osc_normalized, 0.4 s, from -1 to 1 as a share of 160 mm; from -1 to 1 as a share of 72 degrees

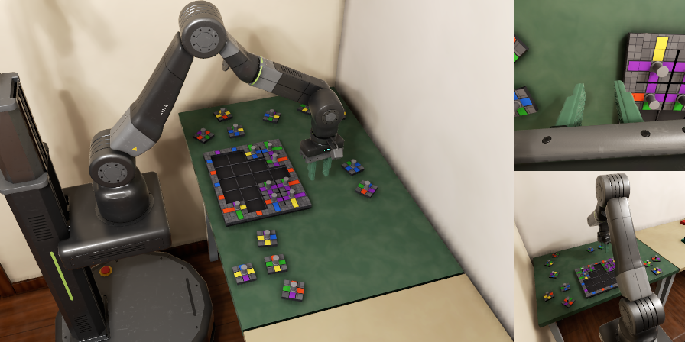R 606 -115 74, -1 0 -100, -99 -12 1, 34. Base. Camera 143 -1078 1079, 20 70 -69, 96 -28 0

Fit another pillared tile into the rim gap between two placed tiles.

[0.579, -0.150, -0.007, 0.000, 0.000, 0.000, 0.38, 0.000, 0.000, 0.000]
